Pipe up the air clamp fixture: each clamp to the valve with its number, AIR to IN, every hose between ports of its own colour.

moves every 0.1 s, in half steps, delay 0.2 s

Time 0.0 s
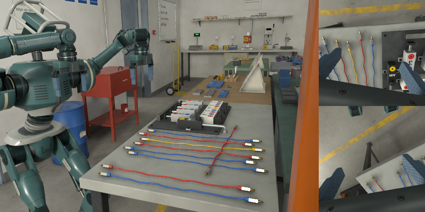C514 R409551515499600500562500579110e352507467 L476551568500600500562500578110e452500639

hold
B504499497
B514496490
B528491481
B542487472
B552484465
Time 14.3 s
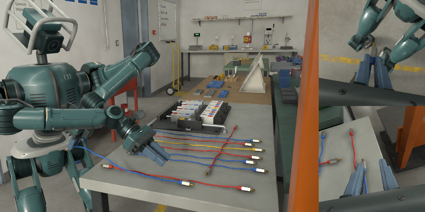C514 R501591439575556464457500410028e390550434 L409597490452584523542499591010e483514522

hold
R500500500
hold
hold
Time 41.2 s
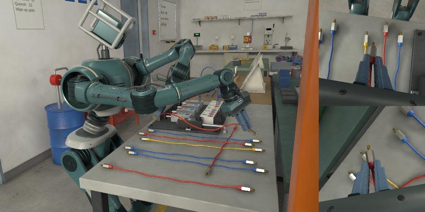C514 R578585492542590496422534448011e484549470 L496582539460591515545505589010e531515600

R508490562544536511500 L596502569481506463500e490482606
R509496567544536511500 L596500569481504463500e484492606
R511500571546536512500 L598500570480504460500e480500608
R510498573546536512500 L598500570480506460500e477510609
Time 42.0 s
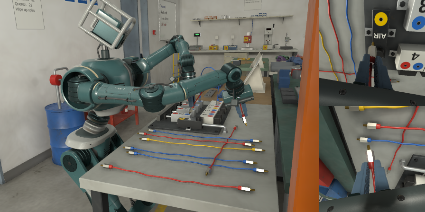C514 R582581519535586536407529522011e491550483 L537582568514598485556505583010e525511646

R513496565543534510500 L585496563481504465500e461574591
R512496560540532510500 L575498557486504469500
R508496542530524507500 L554498541490502477500
R506498525518514503500 L533498526494500485500
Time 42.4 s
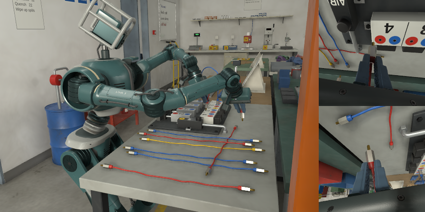C514 R585580534541574553415509552011e491556486 L556581581537588470559502580010e516523668

R501498511509506502500 L514498511
hold
hold
R501500498
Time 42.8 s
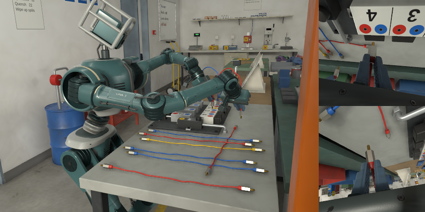C514 R586580539544569558420500560011e491559487 L562580586545583466560500580010e512530675

L500500500
hold
hold
hold
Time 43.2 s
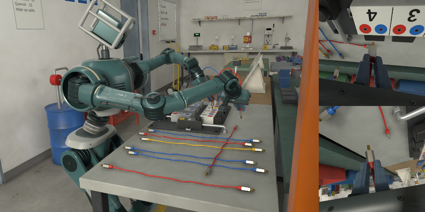C514 R586580538544569558420500560011e491559487 L562580586545583466560500580010e512530675

B499501501
B497505504
B494511510
B491517516
B487523521
B484528525
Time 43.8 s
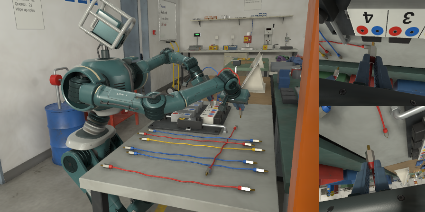C514 R586580542543569558419500559011e492559490 L561580590545583467559500581010e510530678

B482531528
B481533531
B480535533
B480535533
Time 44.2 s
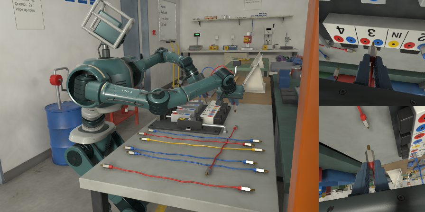C514 R585580567539569561415500553011e496559508 L558580612548583470553500585010e500530696

B480534532
B482531529
B484528526
B486524522
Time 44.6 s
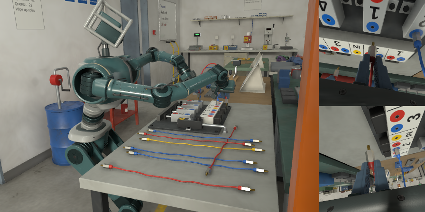C514 R582580599532569565411500545011e499559531 L550580642550583475545500590010e485530720

B489519518
B493513512
B497506506
hold
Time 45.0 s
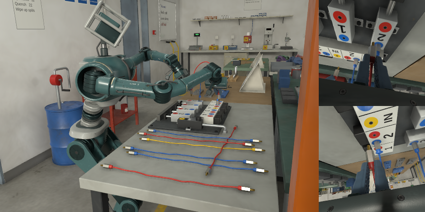C514 R578580622528569567408500539011e499559548 L543580662552583478538500592010e473530735

hold
hold
hold
hold
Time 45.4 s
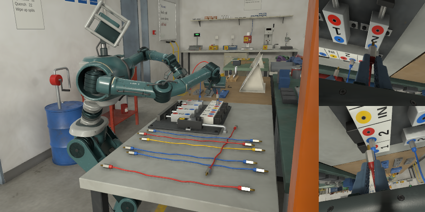C514 R577580625527569567407500538011e499559551 L542580664552583479537500593010e471530737

hold
R498506509 L497504508
R498516516499498502500 L495510514500498500500
R497530513 L494524511
R499536504 L498536503e502522504
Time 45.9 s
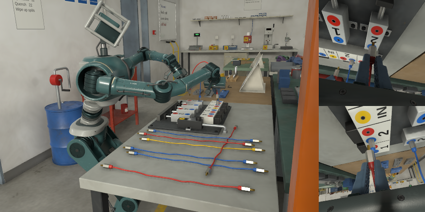C514 R577581626527569567407500537011e499559551 L542581665552583479537500593010e470530738

R500528500 L500526500
L500510500
hold
hold
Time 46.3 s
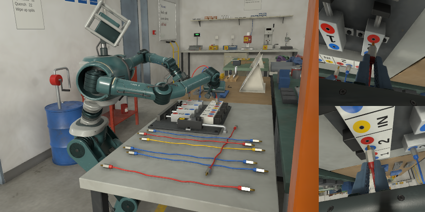C514 R577587627526570567407500537011e499562553 L542586666552583480537500593010e470534739

hold
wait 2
R500506500
R500512500
R500514500
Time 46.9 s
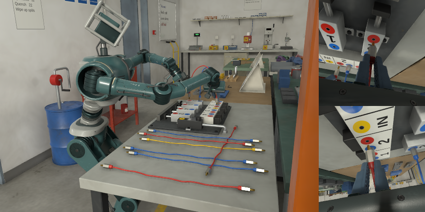C514 R577586627526570567407500537011e499562553 L541586666552583480537500593010e470534739

R500514500
R500518500
R500520500
R500520500
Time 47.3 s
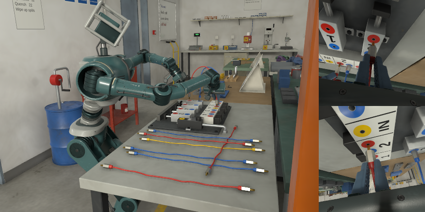C514 R577589627526570567407500537011e499563553 L541586666552583480537500593010e470534739

R500528500
R500534500
R501538498
R500544497
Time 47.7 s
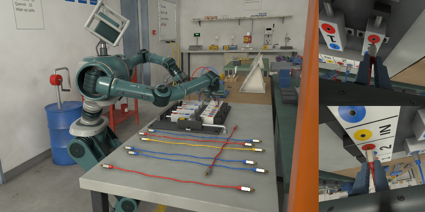C514 R577591627527568568407500537011e498564552 L541586666552583480537500593010e470534739

R500552497495500504500
R500560497
R501566496
R501566496
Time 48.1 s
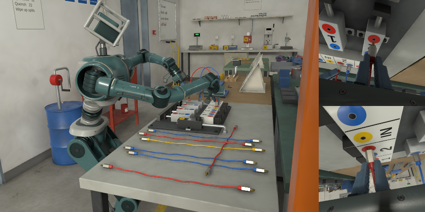C514 R577592628528566569407501537011e498566552 L541586666553583480537500593010e470534739

R501556496
R500530497
R500506497
R500500497
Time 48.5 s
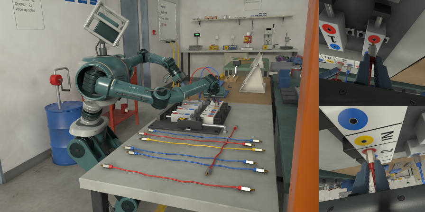C514 R577593628529565570407502537011e498567552 L541586666553583480537500593010e470534739

hold
hold
hold
R498498499499500502517 L500504497503500500500
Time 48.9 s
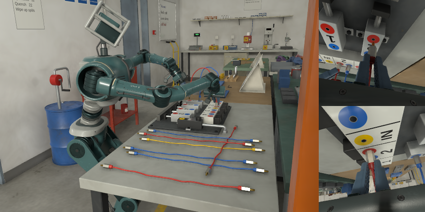C514 R577593627526569567407500536011e498565553 L541586666552583480537500593010e470534739

L501508496506500499500
R500500500500500500500 L501510496
L500510497
R500500500 L500510500501500498500
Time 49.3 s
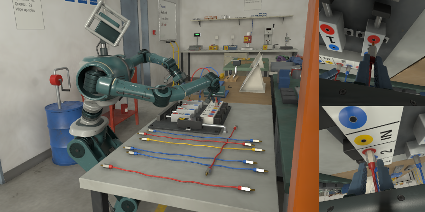C514 R577593627526570567407500537025e498565553 L541587666553583481536498593010e471533738

L500510500
L500516500
R501498498 L500520500
R498492493 L499526502
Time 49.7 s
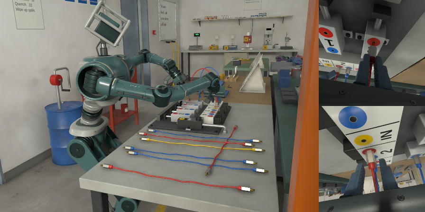C514 R577593627526570567407500537028e498565553 L542589666553583482536497593010e472534738

R495482484 L499532502
R490464470 L499536502
R486448462 L498544503
R488438463 L498552503501500508500
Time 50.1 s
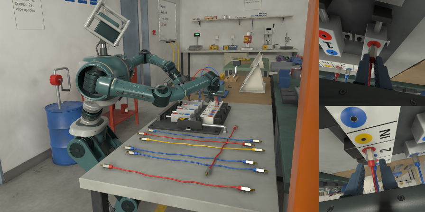C514 R576591625526570567407500537028e498564551 L542591665555581481537496593011e472535738

R492438471 L496560505e510516497
R496452482 L496560505e514516495
R500470490 L496554505
R505488496 L498532503
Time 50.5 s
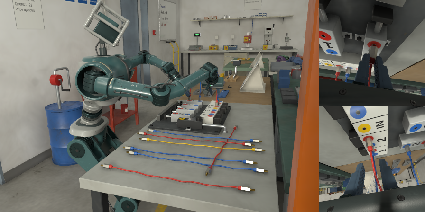C514 R573577618527569567407501537028e498561542 L542591665558579480537496593012e471536739

R506500499 L498506503
L500500503
hold
R499498502
